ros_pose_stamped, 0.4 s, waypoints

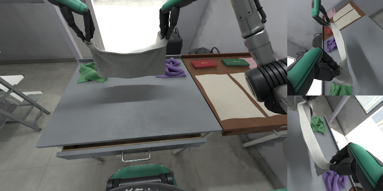R 597 -141 1096, -2 -1 -100, 73 68 -2, 0, tips 16 38 126, 23 54 126, 3 51 127, -13 47 122, -27 49 110. L 577 170 1100, 0 0 -100, -21 98 0, 0, tips 13 -37 125, 19 -51 126, 4 -50 127, -12 -47 122, -28 -49 110. Base. Head -5 42. Camera 149 -7 1263, 63 -6 -78, -9 -100 1
right_pose: {position: {x: 0.5972, y: -0.1414, z: 1.0962}, orientation: {x: -0.401, y: -0.916, z: 0.006, w: 0.006}}
right_gripper: {position: 0.0000}
right_thumb: {thumb_x: 0.0157, thumb_y: 0.0375, thumb_z: 0.1258}
right_index: {index_x: 0.0226, index_y: 0.0535, index_z: 0.1263}
right_middle: {middle_x: 0.0033, middle_y: 0.0505, middle_z: 0.1265}
right_ring: {ring_x: -0.0126, ring_y: 0.0473, ring_z: 0.1218}
right_little: {little_x: -0.0273, little_y: 0.0493, little_z: 0.1095}
left_pose: {position: {x: 0.5767, y: 0.1699, z: 1.0997}, orientation: {x: 0.107, y: -0.994, z: 0.001, w: 0.000}}
left_gripper: {position: 0.0000}
left_thumb: {thumb_x: 0.0127, thumb_y: -0.0371, thumb_z: 0.1252}
left_index: {index_x: 0.0185, index_y: -0.0505, index_z: 0.1255}
left_middle: {middle_x: 0.0043, middle_y: -0.0502, middle_z: 0.1267}
left_ring: {ring_x: -0.0124, ring_y: -0.0471, ring_z: 0.1215}
left_little: {little_x: -0.0276, little_y: -0.0489, little_z: 0.1096}
base: {forward: 0.0000, left: 0.0000, turn_left: 0.000}
head: {pan: -0.087, tilt: 0.734}

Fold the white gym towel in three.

right_pose: {position: {x: 0.5995, y: -0.1426, z: 1.0947}, orientation: {x: -0.401, y: -0.916, z: 0.006, w: 0.006}}
right_thumb: {thumb_x: 0.0178, thumb_y: 0.0648, thumb_z: 0.1150}
right_index: {index_x: 0.0201, index_y: 0.0389, index_z: 0.1208}
right_middle: {middle_x: 0.0048, middle_y: 0.0425, middle_z: 0.1228}
right_ring: {ring_x: -0.0126, ring_y: 0.0477, ring_z: 0.1218}
right_little: {little_x: -0.0273, little_y: 0.0492, little_z: 0.1095}
left_pose: {position: {x: 0.5801, y: 0.1707, z: 1.0982}, orientation: {x: 0.105, y: -0.994, z: 0.000, w: 0.003}}
left_thumb: {thumb_x: 0.0172, thumb_y: -0.0640, thumb_z: 0.1145}
left_index: {index_x: 0.0201, index_y: -0.0384, index_z: 0.1206}
left_middle: {middle_x: 0.0049, middle_y: -0.0409, middle_z: 0.1222}
left_ring: {ring_x: -0.0124, ring_y: -0.0475, ring_z: 0.1215}
left_little: {little_x: -0.0275, little_y: -0.0488, little_z: 0.1096}
base: {forward: 0.0000, left: 0.0002, turn_left: 0.000}
head: {pan: -0.088, tilt: 0.736}
